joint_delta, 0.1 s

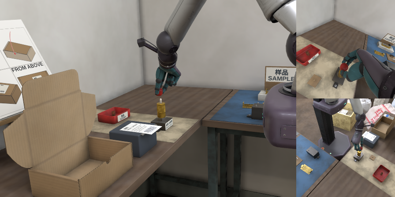R joints 25 40 3 101 100 -29 -37, 560 -282 146, 35 0 -94, 1 -100 0, 21, tips 15 29 124, 24 65 126, 5 64 125, -10 43 56, -22 41 51. Torso joints 675. Base. Camera 93 828 431, 41 -88 -25, -91 -41 -6

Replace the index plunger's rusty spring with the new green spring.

R498502494508486506517485t504537483i496478492m500482491r500499500l500500500 B500500500
